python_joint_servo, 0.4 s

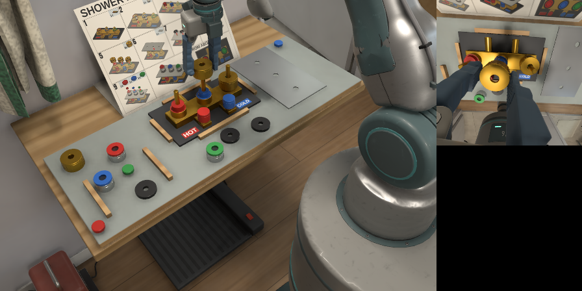R joints -1 32 104 0 44 -168, 567 3 157, -1 0 -100, -20 -98 1, 51. Torso joints 185. Camera -152 469 773, 57 -38 -73, -58 -81 -4
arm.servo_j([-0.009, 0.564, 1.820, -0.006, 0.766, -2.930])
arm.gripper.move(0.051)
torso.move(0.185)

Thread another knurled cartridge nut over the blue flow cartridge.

arm.servo_j([-0.010, 0.602, 1.841, -0.015, 0.697, -2.934])
arm.gripper.move(0.040)
